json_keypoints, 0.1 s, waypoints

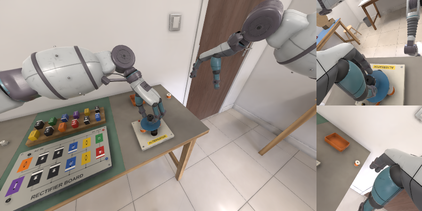R 627 -403 210, 0 -1 -100, 98 18 0, 119, tips 21 -14 152, 30 130 154, 6 130 154. L 589 -111 95, 0 0 -100, 73 68 0, 34, tips 22 -30 153, 30 -85 154, 6 -85 155. Base. Head -20 39. Camera 255 -29 433, 73 -27 -63, -35 -94 0
{"right": {"points": [627.2, -402.2, 329.6, 558.8, -415.4, 209.7, 695.5, -390.2, 209.6], "thumb": [21.3, -13.6, 151.9], "index": [29.9, 129.6, 153.6], "middle": [5.8, 130.3, 154.5]}, "left": {"points": [588.5, -110.2, 215.1, 609.0, -92.3, 95.1, 569.2, -129.2, 95.1], "thumb": [21.6, -30.3, 153.4], "index": [29.9, -84.8, 154.4], "middle": [6.0, -85.2, 154.6]}, "base": [0.0, 0.0, 0.000], "head": [-0.354, 0.677]}

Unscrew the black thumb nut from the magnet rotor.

{"right": {"points": [627.0, -403.4, 329.7, 558.7, -415.8, 209.7, 695.5, -391.0, 209.8], "thumb": [21.2, -13.5, 151.9], "index": [30.0, 129.5, 153.6], "middle": [5.7, 130.2, 154.5]}, "left": {"points": [590.2, -112.2, 215.1, 617.4, -116.4, 95.3, 564.5, -106.6, 95.0], "thumb": [21.8, -30.4, 153.5], "index": [29.9, -85.3, 154.6], "middle": [6.0, -85.3, 155.0]}, "base": [0.1, 0.1, 0.000], "head": [-0.361, 0.677]}
